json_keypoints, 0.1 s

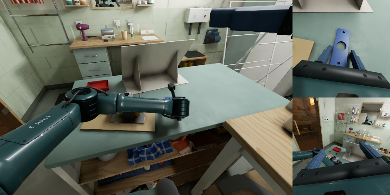R 360 -93 438, 63 78 -7, 75 -58 32, 110. L 578 -51 16, 74 3 -67, 6 -100 2, 59. Base. Camera 114 12 436, 77 11 -62, 14 -99 0
{"right": {"points": [285.2, -186.0, 445.9, 311.5, -55.3, 416.6, 409.1, -130.1, 458.6]}, "left": {"points": [489.3, -54.9, 96.9, 580.1, -90.6, 16.7, 575.6, -11.7, 15.4]}, "base": [0.0, 0.0, 0.000]}

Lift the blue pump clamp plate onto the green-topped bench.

{"right": {"points": [285.5, -185.8, 446.0, 311.8, -55.1, 416.7, 409.4, -130.0, 458.6]}, "left": {"points": [490.5, -53.4, 111.3, 581.1, -88.9, 30.7, 576.3, -9.9, 29.4]}, "base": [0.0, 0.1, 0.000]}
